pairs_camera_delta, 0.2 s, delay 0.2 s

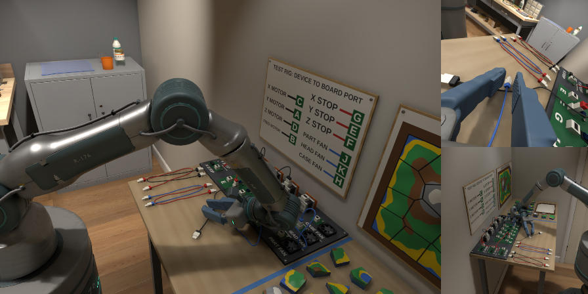R -31 179 899, -77 7 63, 52 -50 69, 18. Base. Camera 628, 5 -87 -49

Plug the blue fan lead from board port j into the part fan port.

position x=-5 y=+6 z=+7 rotation rx=+0.0 ry=+0.0 rz=-0.1 | base forward=+0 left=+0 turn_left=+0.0
